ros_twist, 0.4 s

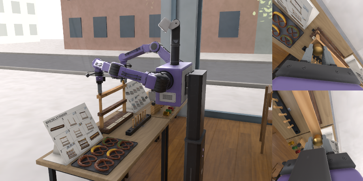R 617 -333 336, 1 0 -100, 99 -15 1, 33. L 618 65 336, 0 0 -100, 59 -81 0, 33. Base. Camera -391 1602 792, 40 -88 -24, -91 -41 -1

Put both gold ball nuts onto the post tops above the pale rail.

right_twist: {linear: {x: 0.001, y: 0.000, z: -0.001}, angular: {x: 0.00, y: 0.01, z: -2.15}}
right_gripper: {position: 0.029}
left_twist: {linear: {x: -0.004, y: -0.001, z: 0.000}, angular: {x: 0.00, y: 0.00, z: -2.15}}
left_gripper: {position: 0.029}
cmd_vel: {linear: {x: 0.000, y: 0.000}, angular: {z: 0.000}}
